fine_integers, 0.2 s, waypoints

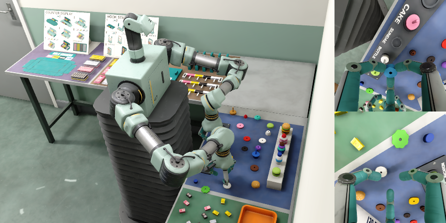R 440 -162 42, -1 0 -100, -50 87 0, 43, tips 0 -30 133, 26 14 133, -25 15 133. L 349 -3 87, 0 1 -100, 42 91 0, 22, tips 0 19 132, 15 -9 132, -17 -9 132. Base. Camera 732 -1162 1262, -36 70 -62, 92 37 -11
43990,-16193,4243,8094,-30289,-19,4313,0,-2971,13274,2573,1443,13275,-2549,1480,13276,34909,-269,8659,-6755,-30630,-74,2160,0,1912,13159,1538,-926,13162,-1703,-914,13158,0,0,0

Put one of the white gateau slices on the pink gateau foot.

45947,-17499,3440,8101,-30373,-45,4329,0,-2897,13269,2584,1439,13267,-2591,1442,13268,34007,-2118,8493,-7937,-30390,25,679,0,806,12394,-31,44,11899,-70,-21,11933,6,7,-1
